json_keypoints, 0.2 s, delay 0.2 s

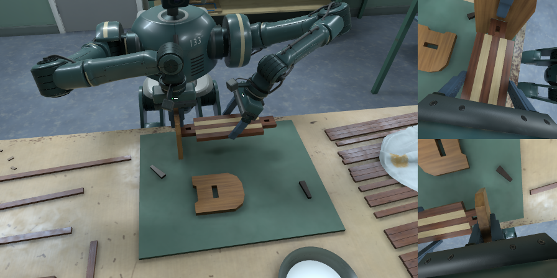R 369 -23 125, 1 0 -100, 1 -100 0, 14. L 368 134 98, 1 -49 -87, -100 0 -1, 90. Base. Camera 1035 -25 735, -69 10 -72, 14 99 0
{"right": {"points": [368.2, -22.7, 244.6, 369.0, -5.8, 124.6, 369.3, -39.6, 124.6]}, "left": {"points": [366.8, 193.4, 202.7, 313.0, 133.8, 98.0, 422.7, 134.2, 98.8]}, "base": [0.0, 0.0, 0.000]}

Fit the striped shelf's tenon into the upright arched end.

{"right": {"points": [368.7, -19.9, 244.4, 369.6, -9.8, 124.5, 369.8, -29.8, 124.4]}, "left": {"points": [366.7, 183.9, 203.0, 317.8, 124.2, 98.4, 417.6, 124.6, 99.2]}}
